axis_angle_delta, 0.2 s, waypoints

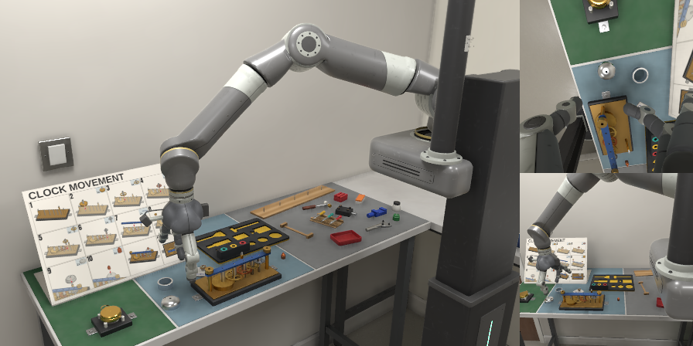R 304 631 975, 1 -1 -100, 98 -20 1, 69, tips 0 -54 176, 30 125 157, 0 39 168, -30 125 157. Camera -691 1082 1599, 78 -53 -34, -56 -83 0

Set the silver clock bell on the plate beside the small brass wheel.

position: 0.1 0.9 -0.4; rotation: 0.00 0.00 1.00 9.0; gripper: 5.7; thumb: 0.0 1.1 -0.9; index: 0.0 0.0 0.0; middle: 0.0 -0.3 -0.6; ring: 0.0 0.0 0.0
